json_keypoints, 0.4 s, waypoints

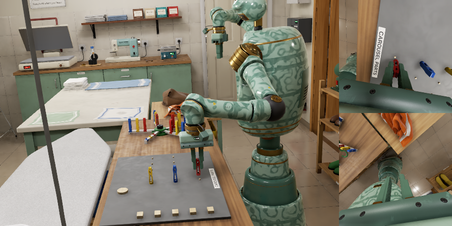R 298 -159 329, 0 0 -100, 0 -100 0, 21. L 111 658 63, -1 0 -100, 88 47 -1, 12. Base. Camera -371 1798 598, 44 -86 -27, -90 -44 -7
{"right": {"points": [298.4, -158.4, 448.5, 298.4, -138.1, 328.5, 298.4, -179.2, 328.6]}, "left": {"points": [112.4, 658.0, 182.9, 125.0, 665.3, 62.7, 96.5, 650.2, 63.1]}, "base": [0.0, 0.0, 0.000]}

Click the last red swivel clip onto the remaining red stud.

{"right": {"points": [298.6, -158.7, 448.5, 298.5, -138.3, 328.4, 298.4, -179.4, 328.5]}, "left": {"points": [214.3, 557.1, 204.8, 222.1, 562.0, 84.8, 203.8, 553.5, 84.9]}, "base": [0.0, -0.1, 0.000]}
